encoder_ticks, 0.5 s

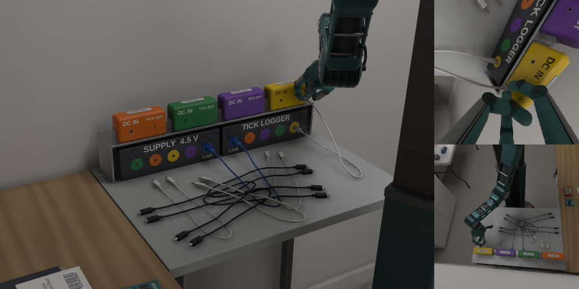R joints 57 24 79 -1 -105 -34, 398 -393 963, 57 -24 -79, 72 -31 62, 19, tips 0 29 106, 11 6 152, -10 6 152. Torso joints 826. Base. Camera -411 1004 1563, 57 -70 -43, -77 -63 0
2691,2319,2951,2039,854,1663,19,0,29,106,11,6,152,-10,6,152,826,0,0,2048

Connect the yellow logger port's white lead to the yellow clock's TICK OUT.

2690,2320,2948,2040,858,1664,35,0,29,105,22,13,150,-22,13,150,826,0,0,2048
